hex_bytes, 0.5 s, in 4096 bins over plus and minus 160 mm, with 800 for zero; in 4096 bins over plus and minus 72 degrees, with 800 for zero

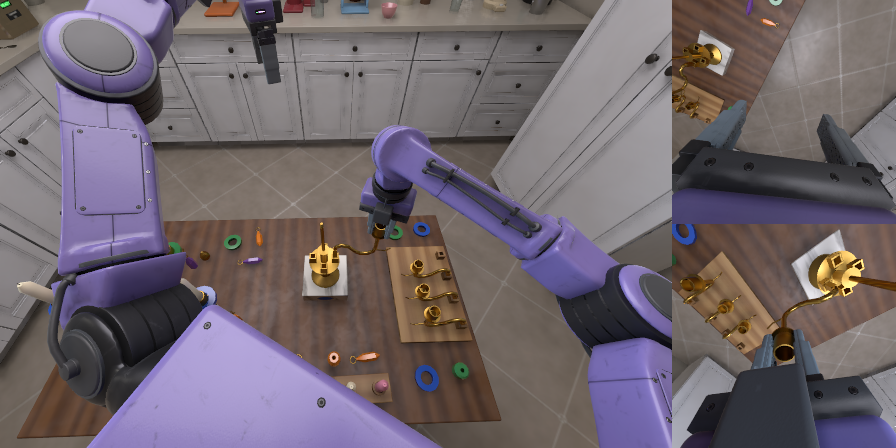R 98 467 322, 0 100 1, -94 -1 35, 27. L -150 257 612, 0 100 0, -37 0 93, 94. Base. Head 29 54. Camera 744, 0 81 58, 100 0 0

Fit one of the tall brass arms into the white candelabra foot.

8017FA89E800800800FFF800800800800800800000800800800800800
